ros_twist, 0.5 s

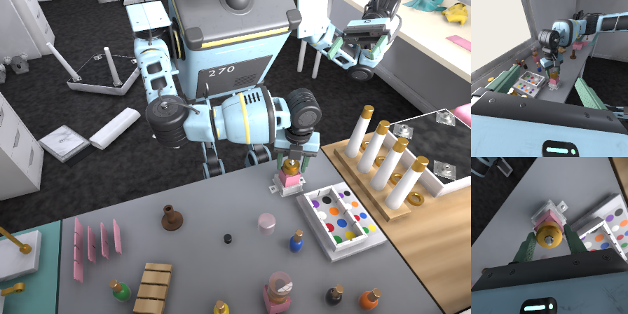R 507 19 95, 0 0 -100, 51 86 0, 56. L 376 236 325, 52 -82 -27, -84 -42 -34, 110. Base. Camera 951 -308 737, -62 22 -75, 35 94 -2

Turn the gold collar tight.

right_twist: {linear: {x: 0.000, y: 0.000, z: 0.000}, angular: {x: 0.01, y: -0.01, z: 2.09}}
right_gripper: {position: 0.056}
left_twist: {linear: {x: 0.000, y: 0.000, z: 0.000}, angular: {x: 0.00, y: 0.00, z: 0.00}}
left_gripper: {position: 0.110}
cmd_vel: {linear: {x: 0.000, y: 0.000}, angular: {z: 0.000}}
